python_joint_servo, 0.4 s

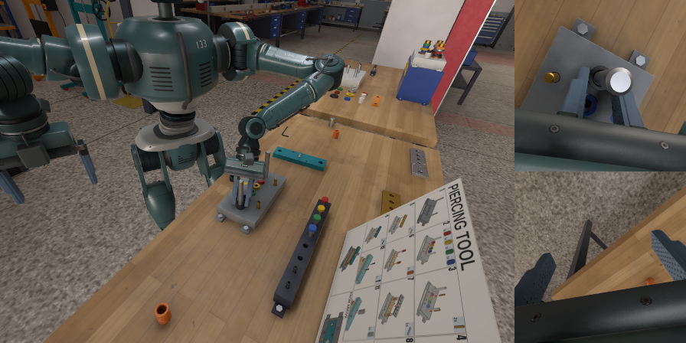R joints -20 107 25 125 106 -84 40, 340 -344 206, -1 -1 -100, -1 100 -1, 110. L joints 90 33 -114 120 -128 51 58, 412 34 49, 34 -33 -88, -70 -71 -1, 26. Torso joints 437. Base. Camera 853 -228 549, -65 46 -61, 54 84 6
right.servo_j([-0.351, 1.876, 0.432, 2.175, 1.843, -1.471, 0.699])
right.gripper.move(0.110)
left.servo_j([1.569, 0.571, -1.997, 2.094, -2.242, 0.897, 1.011])
left.gripper.move(0.026)
torso.move(0.437)
base.move(0.000, 0.000, 0.000)

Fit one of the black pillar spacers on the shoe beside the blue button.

left.servo_j([1.570, 0.565, -2.000, 2.089, -2.231, 0.897, 0.998])
left.gripper.move(0.037)
